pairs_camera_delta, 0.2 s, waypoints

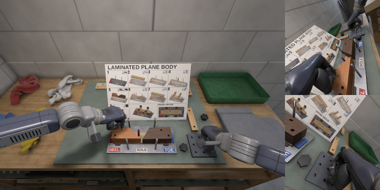R 280 217 620, 0 70 72, 4 -72 70, 0, tips 18 35 106, 19 54 108, 7 44 66, -10 42 59, -22 41 54. L -95 140 604, 16 63 76, -78 55 -29, 0, tips 21 -44 80, 17 -48 125, 6 -43 74, -10 -41 66, -22 -39 60. Base. Head 0 46. Camera 644, 0 -69 -72

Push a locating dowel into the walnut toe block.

R: position x=+0 y=+0 z=+1 grip=+1 thumb thumb_x=+0 thumb_y=+1 thumb_z=-1 index index_x=+1 index_y=-2 index_z=-2 middle middle_x=+0 middle_y=+0 middle_z=+0 ring ring_x=+0 ring_y=+0 ring_z=-1 little little_x=+0 little_y=+0 little_z=+0 | L: position x=-2 y=+3 z=+2 rotation rx=-0.5 ry=-0.4 rz=+0.4 thumb thumb_x=+1 thumb_y=+0 thumb_z=+1 index index_x=+1 index_y=+4 index_z=-1 middle middle_x=+0 middle_y=+0 middle_z=+0 ring ring_x=+0 ring_y=+0 ring_z=+0 little little_x=+0 little_y=+0 little_z=+0 | base forward=+0 left=+0 turn_left=+0.0
